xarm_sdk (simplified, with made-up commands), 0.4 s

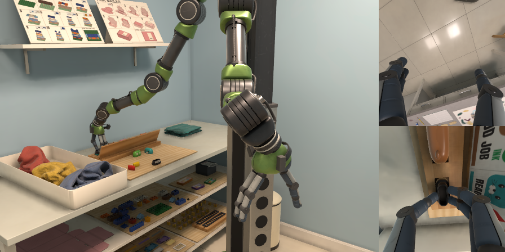R 517 -563 66, 0 2 -100, -56 83 2, 15, tips 0 -14 145, 12 18 146, -12 18 147. L 253 741 270, 0 0 -100, -100 0 0, 126, tips 0 75 145, 12 -74 147, -12 -74 147. Base. Camera 662 1355 632, -33 -92 -23, -94 34 -1
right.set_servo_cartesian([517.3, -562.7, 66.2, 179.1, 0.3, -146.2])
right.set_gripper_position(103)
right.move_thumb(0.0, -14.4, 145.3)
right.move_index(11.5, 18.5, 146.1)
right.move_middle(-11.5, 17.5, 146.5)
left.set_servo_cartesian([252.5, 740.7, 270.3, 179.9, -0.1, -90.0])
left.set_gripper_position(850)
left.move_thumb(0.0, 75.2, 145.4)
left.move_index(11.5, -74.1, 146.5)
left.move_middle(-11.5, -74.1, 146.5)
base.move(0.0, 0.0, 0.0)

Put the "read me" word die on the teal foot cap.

right.set_servo_cartesian([516.0, -562.2, 65.8, 179.0, 0.2, -146.2])
right.set_gripper_position(100)
right.move_thumb(0.0, -15.5, 145.3)
right.move_index(11.5, 19.5, 146.1)
right.move_middle(-11.5, 18.5, 146.5)
left.set_servo_cartesian([253.0, 740.2, 270.4, 179.9, -0.1, -90.0])
